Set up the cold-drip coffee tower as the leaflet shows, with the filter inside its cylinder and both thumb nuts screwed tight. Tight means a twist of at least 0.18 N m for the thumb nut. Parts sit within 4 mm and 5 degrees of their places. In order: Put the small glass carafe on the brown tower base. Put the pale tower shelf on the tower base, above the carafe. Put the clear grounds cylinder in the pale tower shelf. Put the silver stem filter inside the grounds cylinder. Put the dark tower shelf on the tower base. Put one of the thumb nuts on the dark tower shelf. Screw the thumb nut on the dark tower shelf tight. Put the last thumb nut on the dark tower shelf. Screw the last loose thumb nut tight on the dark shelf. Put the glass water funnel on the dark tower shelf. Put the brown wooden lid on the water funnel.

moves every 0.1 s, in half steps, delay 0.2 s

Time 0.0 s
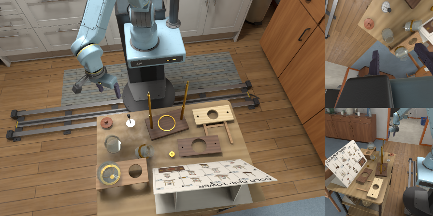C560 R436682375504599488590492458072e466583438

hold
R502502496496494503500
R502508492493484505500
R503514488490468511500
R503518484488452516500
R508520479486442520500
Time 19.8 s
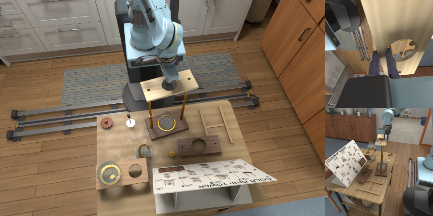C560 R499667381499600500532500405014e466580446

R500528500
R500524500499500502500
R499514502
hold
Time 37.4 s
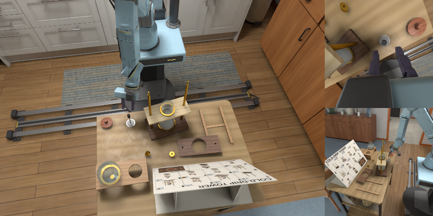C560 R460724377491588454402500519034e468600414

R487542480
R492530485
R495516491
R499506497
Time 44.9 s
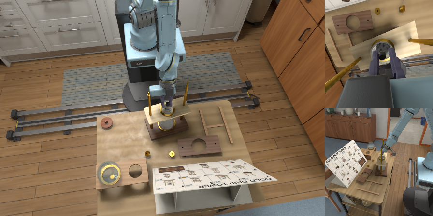C560 R504703370506589455401500486021e495587435

hold
R501486507
R504472515
R505462522
R505456527501502498500
R521462539504506493500
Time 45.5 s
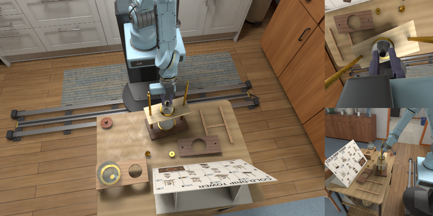C560 R505699372507589455401500486021e494584441

R543474548506510487540
R570492548509512482540
R588506543510514480540
R598520528510518480540
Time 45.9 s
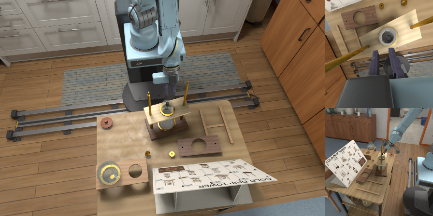C560 R512691381510590457401507491025e494580450

R603530512509518482528
R598538495507516486500
R595542484505512489500
R588548470505508494500
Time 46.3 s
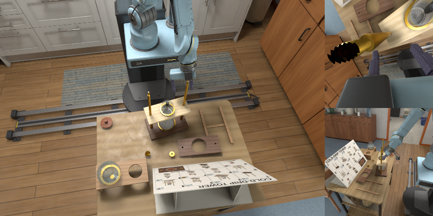C560 R533696386518590461402521505071e506585447

R579554456504504495500
R567556446504500500500
R555556438504494502500
R548560428504488506500
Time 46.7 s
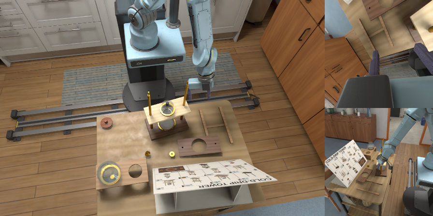C560 R552707378520591463404525511071e520597438

R538562423503486508500
R529562423504484511500
R523564425504482511500
R519566429505482512500
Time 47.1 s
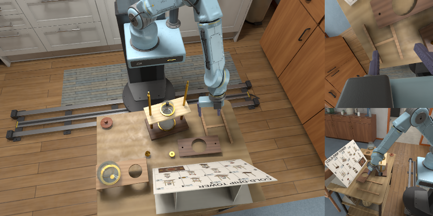C560 R562721363518593468402520504071e528613424

R513564442505484512500
R507552459506488510500
R504536478505494507500
R503518490
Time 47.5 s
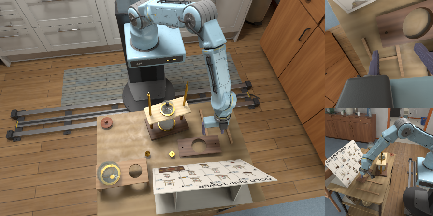C560 R566736348512596475401511491071e531631413

hold
hold
hold
hold
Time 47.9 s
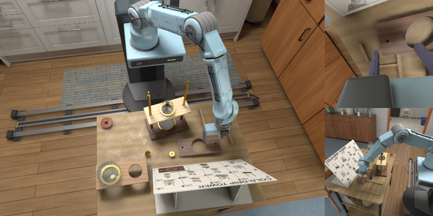C560 R566738347511596476401509491071e532634412

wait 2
R501516494
R503534488501500498500
R504544487
R502540487
R501528494
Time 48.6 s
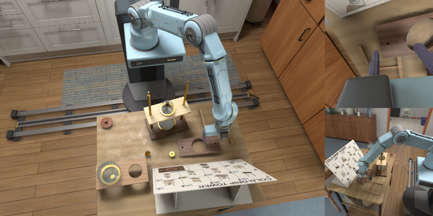C560 R566744344512596476401510491071e532640409

R500516496
hold
hold
R499500502500500500483
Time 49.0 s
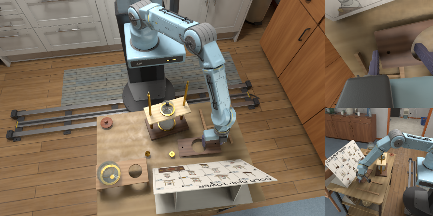C560 R567749343512596476401510491071e532643408

hold
R500500500
hold
hold
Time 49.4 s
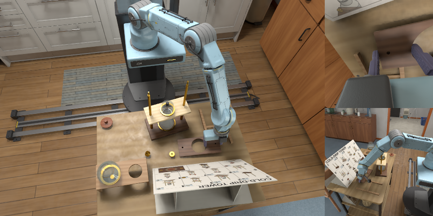C560 R566749343512596476401510491063e532643408

hold
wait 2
R500486500
R500474500
R498470499
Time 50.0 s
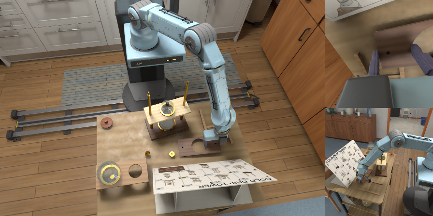C560 R566748343512596476401510491063e532642408

R500476500
R500486500
hold
hold
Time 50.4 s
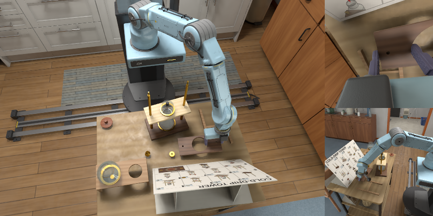C560 R566743343512596476401510491063e531639409

hold
R496482503498498504500
R491460505499494506500
R484434510498490508500
R476420513498490508500
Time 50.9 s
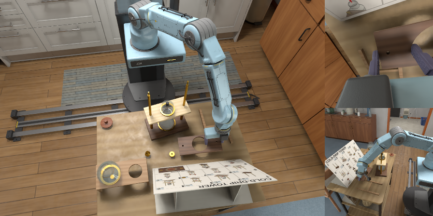C560 R566738344511597476401508488063e531635411

R470408516498488508500
R467406517499488506500
R464406518499490506500
R464406520500492504500
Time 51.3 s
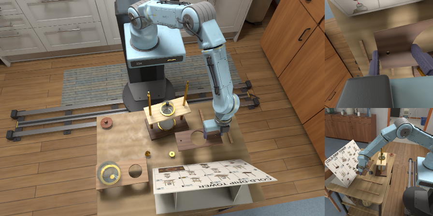C560 R559719347508597475402503480063e526619417

R464402523499494502500
R464404523499494502500
R464408523
R463406522502496501500
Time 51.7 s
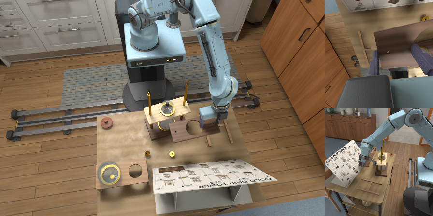C560 R552701351507597475403501475063e518604426

R462408524502496501500
R460408527499494502500
R456412532499494502500
R453418537501494503500
